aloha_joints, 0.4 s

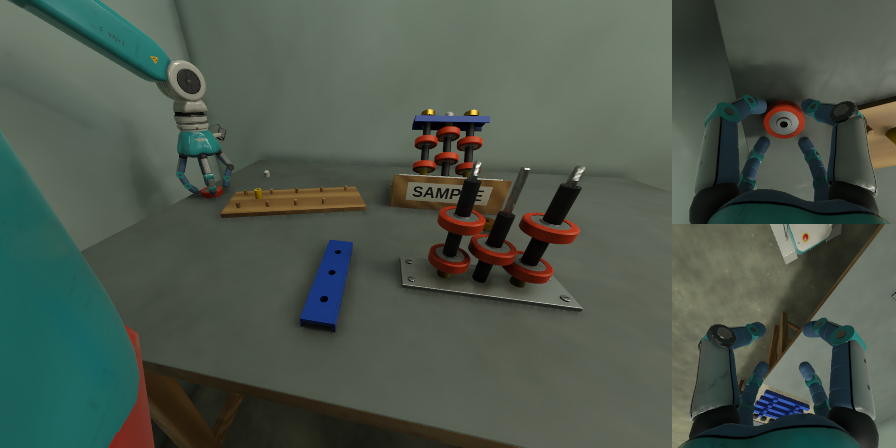R joints 130 80 -119 126 117 -71 37, 355 -285 218, 0 0 -100, 94 33 0, 57, tips 0 -35 123, 35 0 123, 0 35 123, -35 0 123. L joints 51 106 -86 92 -71 55 -20, 304 647 25, -1 0 -100, 98 -21 -1, 54, tips 0 34 123, 34 0 123, 0 -34 123, -34 0 123. Torso joints 448. Base. Head 44 30. Camera 142 63 216, 62 60 -50, 69 -72 0
[0.897, 1.858, -1.497, 1.608, -1.244, 0.967, -0.351, 0.43, 0.000, 0.034, 0.123, 0.034, 0.000, 0.123, 0.000, -0.034, 0.123, -0.034, 0.000, 0.123, 2.270, 1.401, -2.079, 2.197, 2.036, -1.243, 0.643, 0.45, 0.000, -0.035, 0.123, 0.035, 0.000, 0.123, 0.000, 0.035, 0.123, -0.035, 0.000, 0.123, 0.448, 0.000, 0.000, 0.000, 0.767, 0.521]

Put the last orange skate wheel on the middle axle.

[0.882, 1.839, -1.504, 1.597, -1.247, 0.942, -0.350, 0.23, 0.000, 0.025, 0.123, 0.026, 0.000, 0.123, 0.000, -0.025, 0.123, -0.026, 0.000, 0.123, 2.270, 1.401, -2.079, 2.197, 2.036, -1.243, 0.643, 0.45, 0.000, -0.035, 0.123, 0.035, 0.000, 0.123, 0.000, 0.035, 0.123, -0.035, 0.000, 0.123, 0.448, 0.000, 0.000, 0.000, 0.767, 0.521]
